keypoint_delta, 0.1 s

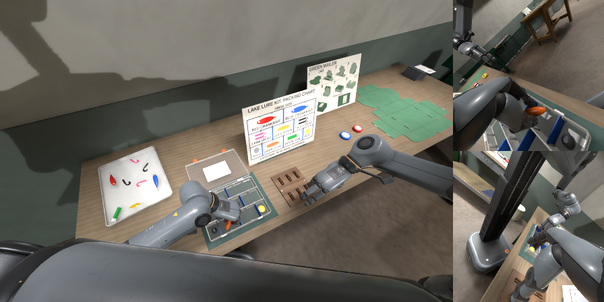R 332 574 220, -5 100 -5, -91 -7 -41, 96, tips 17 -13 122, 29 105 124, 6 107 125, -13 40 66. L 13 655 150, 5 100 -1, -100 5 6, 6, tips 17 -29 124, 25 -59 125, 6 -44 68, -13 -41 60. Base. Head 6 54. Camera 729, 0 81 58, 100 0 0

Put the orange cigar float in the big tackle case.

Rt500500500i501502499m500500500r500500500 L499521498506500500494500501t501493499i499507498m500500500r500500500 B500500500
